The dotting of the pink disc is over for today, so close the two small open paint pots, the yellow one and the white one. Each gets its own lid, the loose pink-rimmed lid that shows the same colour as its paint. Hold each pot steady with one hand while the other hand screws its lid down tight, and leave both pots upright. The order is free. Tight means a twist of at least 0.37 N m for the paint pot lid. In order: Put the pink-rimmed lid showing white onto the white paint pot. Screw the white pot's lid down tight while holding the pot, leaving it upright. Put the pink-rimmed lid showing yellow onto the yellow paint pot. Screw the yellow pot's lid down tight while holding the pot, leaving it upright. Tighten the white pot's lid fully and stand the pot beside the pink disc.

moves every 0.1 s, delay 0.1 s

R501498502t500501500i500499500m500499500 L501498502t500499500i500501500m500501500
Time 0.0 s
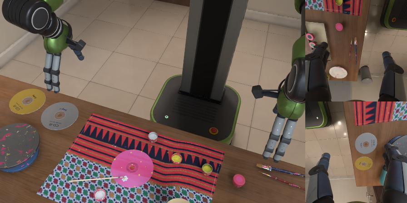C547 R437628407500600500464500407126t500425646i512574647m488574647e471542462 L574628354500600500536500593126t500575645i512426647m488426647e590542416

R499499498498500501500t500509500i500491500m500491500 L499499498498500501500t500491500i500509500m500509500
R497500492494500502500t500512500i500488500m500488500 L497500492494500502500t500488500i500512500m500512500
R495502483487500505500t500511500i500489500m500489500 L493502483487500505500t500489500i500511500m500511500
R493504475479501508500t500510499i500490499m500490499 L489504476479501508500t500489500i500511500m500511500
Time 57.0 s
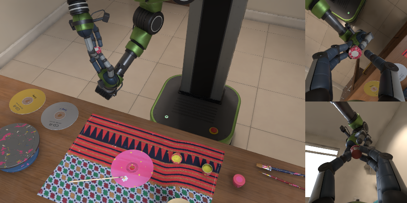C547 R451646450480402497431512571015t500483644i512516646m488514646e495648513 L450640450519597512517509402039t500528645i512472646m488472646e522588473

hold
L502498500499497500500
hold
L502499501
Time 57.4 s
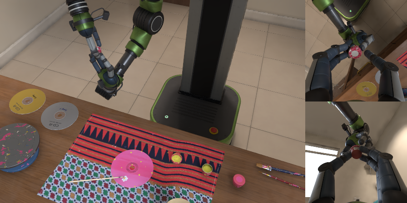C547 R451646450480402497431512571015t500483644i512516646m488514646e495648513 L451640449519598512525507403039t500528645i512472646m488472646e522586473

L502499501500500500500
hold
hold
hold
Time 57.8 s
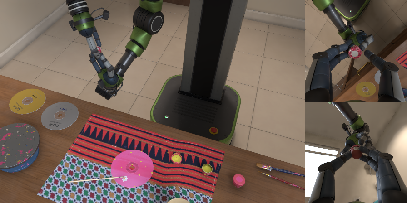C547 R451646450480402497431512571015t500483644i512516646m488514646e495648513 L451640450519598512525507403039t500528645i512472646m488472646e521586473

hold
hold
hold
hold
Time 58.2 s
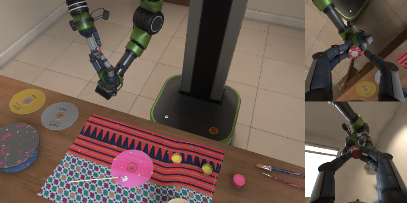C547 R451646450480402497431512571015t500483644i512516646m488514646e495648513 L451640449519598512525507403039t500528645i512472646m488472646e521586473

hold
hold
hold
hold
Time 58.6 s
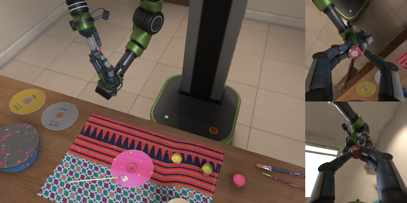C547 R451646450480402497431512571015t500483644i512516646m488514646e495648513 L451640449519598512525507403039t500528645i512472646m488472646e522586473

L501500501t500496500i500505500m500504500
L500500501
Lt500496500m500504500
Lt500496500i500504500m500504500
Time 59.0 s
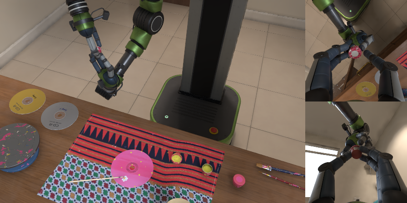C547 R451646450480402497431512571015t500483644i512516646m488514646e495648513 L450640450519597512525507403033t500525645i512476646m488475646e521585473

Lt500496500i500505500m500504500
Lt500501500m500504500
L502499500501503501500i500505500m500501500
L502500500501506501500i500506500m500499500
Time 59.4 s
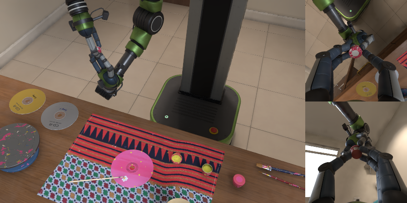C547 R451646450480402497431512571015t500483644i512516646m488514646e495648513 L450640450519597512525507403029t500524645i512478647m488478646e521585473

L502500500503514502500i500506499
L501501500504523502500t500497499i500504498m500503499
L501500500505530503500t500489497i500510497m500509498
L502501500506534503500t500481493i500515494m500514495
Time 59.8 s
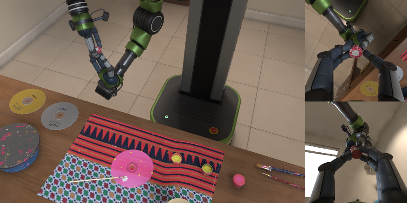C547 R451646450480402497431512571015t500482644i512515646m488514646e495648513 L450640450519597512510511401028t500524645i512479647m488479646e524592473

L502500500506533503500t500481493i500518494m500516495
L503500500506530503500t500482493i500519493
L502500500504523502500m500512496
L503500500503515501500t500482493i500520493m500510497
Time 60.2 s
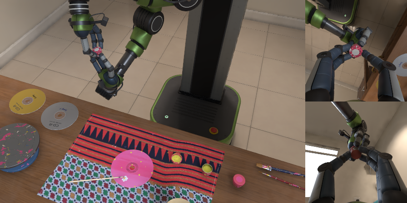C547 R452646450481402497431512571015t500481644i512514646m488513646e496648513 L450640450519597512477517404022t500521644i512479647m488484645e527599473

hold
L503500500
L503500500500502500500
hold
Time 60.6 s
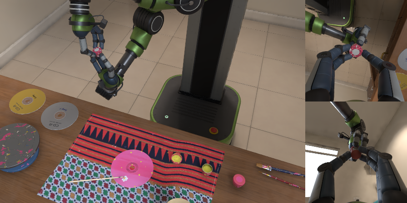C547 R452646450481402497431512571015t500481644i512513646m488513646e496648513 L450640450520597512468518407022t500521644i512479647m488485644e528600473

hold
hold
hold
hold
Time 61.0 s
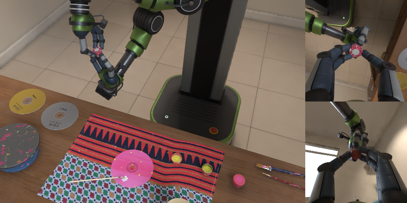C547 R452646450481402497431512571015t500481644i512513646m488513646e496648513 L450640450519597512468518407022t500521644i512479647m488485644e528601473

Li500520492m500508498
hold
Rt500524490i500484493m500484493 L503500500500502500500t500478491i500523491m500511497
Rt500525489i500483493m500483493 L504500500501506500500t500477490i500524490
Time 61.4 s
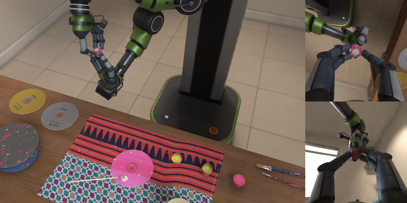C547 R452646450481402497431512571015t500481644i512513645m488513646e496648513 L450640450519597512468518407022t500521644i512479647m488485644e528601473

Rm500482492 L504501500502511500500m500512496
L505501499503518501500
L504502499504524502500
L504502499505527502500
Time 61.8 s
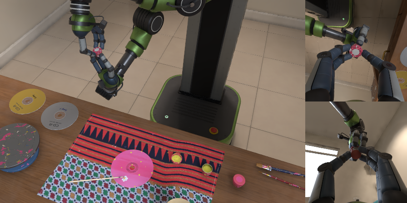C547 R452646450481402497431512571015t500481644i512513645m488513646e495648513 L450640450520597512458520412022t500521644i512480647m488484644e530603472

L504502499504526502500
L504502499503521502500
L504502500502514501500
hold
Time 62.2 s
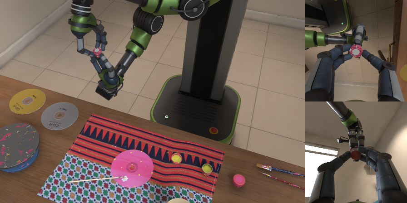C547 R452647450481402497431512571014t500481645i512511645m488513646e495648513 L450640450520597512437522426022t500521644i512480647m488485644e532606471

hold
L503501500500503500500m500511498
hold
hold
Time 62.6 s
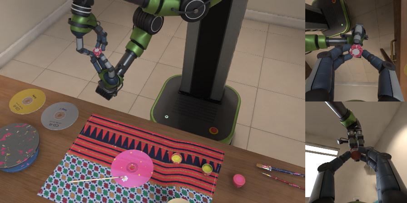C547 R452647450481402497431512571014t500481645i512511645m488513646e495648513 L450640450520597512434523429022t500521644i512480647m488485644e532607471

hold
L504502499
hold
hold
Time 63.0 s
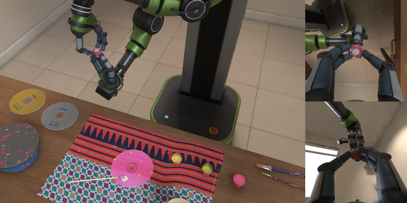C547 R452647450481402497431512572014t500481645i512511645m488513646e495648513 L450640450520597512433522429022t500521644i512480647m488485644e532607471

L504502499500505499500
L504502499501509500500
L504502499502514501500
L505502499503517501500
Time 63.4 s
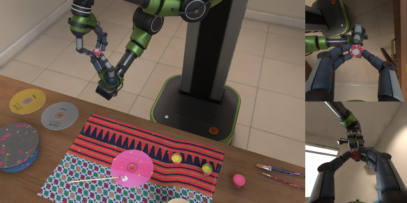C547 R452647450481402497431512571014t500481645i512511645m488513646e495648513 L450640450521597512430523432022t500521644i512480647m488485645e532607471

L505502499502514501500
L504502499501510500500
L504502499
hold
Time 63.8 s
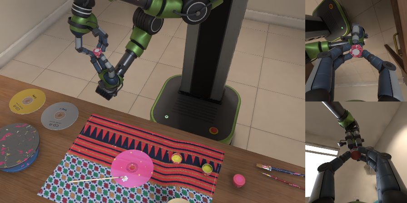C547 R452647450481402497431512571014t500481645i512511645m488513646e495648513 L450640450521597512422524443022t500521644i512480647m488484645e533608470

hold
hold
Li500524489m500511497
hold
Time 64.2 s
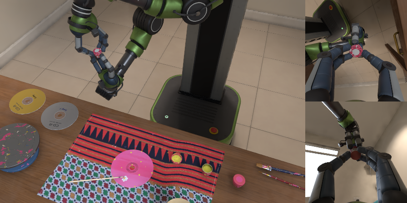C547 R452647450481402497431512571014t500481645i512511645m488513646e495648513 L450640450521597512421524444022t500521644i512480647m488484645e533608470

hold
hold
L504502499500505500500
L504502499501509501500
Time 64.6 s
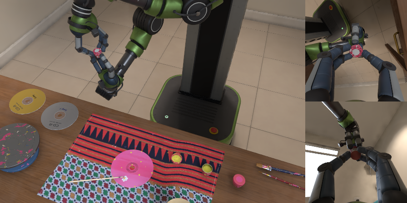C547 R452647450481402497431512571014t500481645i512511645m488513646e495648513 L450640450521597512421524444022t500521644i512480647m488485644e533608470

L504502498502514501500
L505502498503517501500
L504501498502514501500m500510498
L504501498501510501500
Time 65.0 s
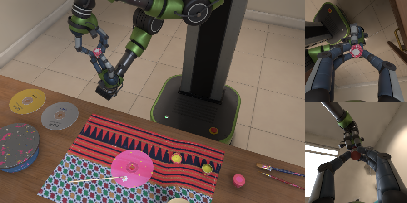C547 R452647450481402497431511571014t500480645i512510644m488513646e495648513 L450640449521597511414524455022t500522644i512481646m488485644e534609469

hold
hold
hold
hold
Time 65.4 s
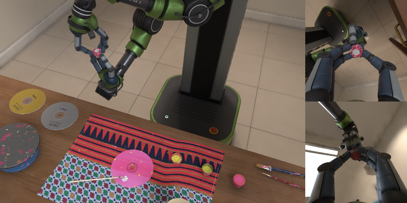C547 R452647450481402497431511571014t500480645i512510644m488514646e495648513 L450640449521597511411523460022t500522644i512481646m488484645e534609469

hold
hold
hold
R499498501499495499500
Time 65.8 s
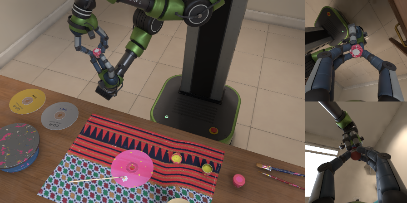C547 R452647450481402497431511572014t500480645i512510644m488514646e495648513 L450640449521597511411523460022t500522644i512481646m488484645e534609468

R499498501498492498500
R499498501498490498500
R499498501498491498500
R499498502
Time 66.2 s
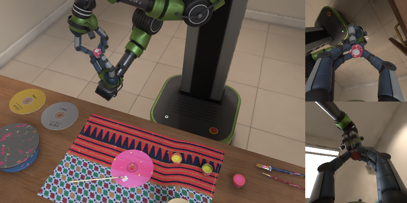C547 R452647450480402497427513567014t500481645i512510644m488514646e494647512 L450640449521597511411523460023t500521644i512481646m488483646e534609469

R499498502499496499500
hold
hold
hold
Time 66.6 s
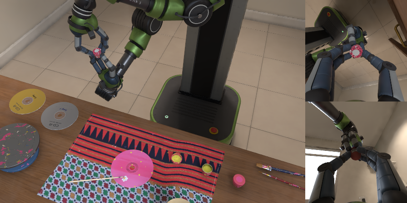C547 R452647450480402497425514564014t500481645i512510645m488514646e494647512 L450640449521597511412523460023t500521644i512481646m488483646e534609469

hold
hold
hold
Lm500513496
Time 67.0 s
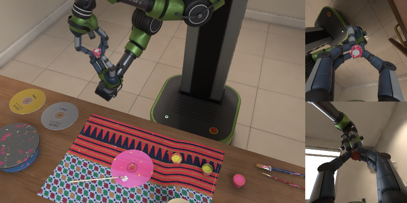C547 R452647450480402497424513564014t500481645i512510645m488514646e494647512 L450640449521597511412523460023t500521644i512481646m488483646e534609469

hold
hold
hold
hold
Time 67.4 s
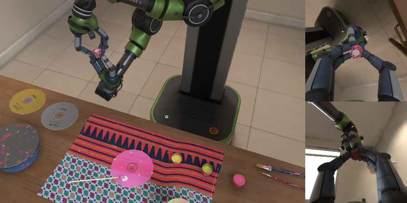C547 R452647450480402497424513564014t500481645i512510645m488514646e494647512 L450640449521597511412523460023t500522644i512481646m488483646e534609469

hold
hold
hold
hold
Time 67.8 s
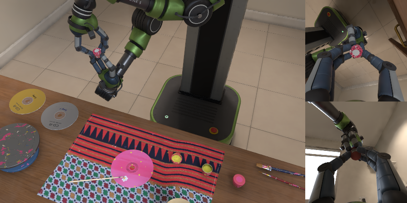C547 R452647450480402497424514564014t500481645i512510645m488514646e494647512 L450640449521597511412523460023t500522644i512481646m488483646e534609469

hold
hold
hold
hold
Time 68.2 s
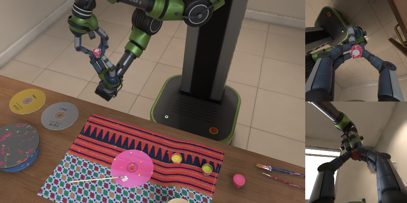C547 R452647450480402497424514564014t500481645i512510645m488514646e494647512 L450640449521597511412523460023t500522644i512481646m488483646e534609469

hold
hold
hold
hold
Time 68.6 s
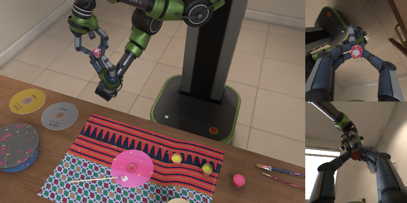C547 R452647450480402497424514564014t500481645i512510645m488514646e494647512 L450640449521597511412523460023t500522644i512481646m488483646e534609469

Lt500483494i500517494m500509497
Lt500495498i500505498m500503499
Lt500501500i500499500m500499500
Lt500502500i500498500m500498500
